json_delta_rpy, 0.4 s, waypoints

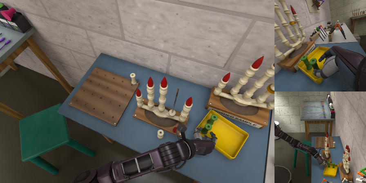R 443 -676 43, 72 -39 -58, -49 -87 -1, 17, tips 13 19 104, 13 60 106, 6 36 62, -8 34 55, -18 33 50. Base. Camera 270 -460 672, 51 4 -86, -6 -100 -8

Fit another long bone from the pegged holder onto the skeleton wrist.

{"arm": {"position": {"x": -8.3, "y": 149.5, "z": 46.5}, "rotation": {"roll": -0.2, "pitch": 0.2, "yaw": 5.4}, "thumb": {"thumb_x": 0.4, "thumb_y": 0.4, "thumb_z": 0.0}, "index": {"index_x": -0.1, "index_y": 0.0, "index_z": 0.0}, "middle": {"middle_x": 0.0, "middle_y": 0.1, "middle_z": 0.2}, "ring": {"ring_x": 0.0, "ring_y": 0.0, "ring_z": 0.2}, "little": {"little_x": 0.6, "little_y": 0.0, "little_z": -0.8}}, "base": {"forward": 0.0, "left": -0.1, "turn_left": 0.0}}
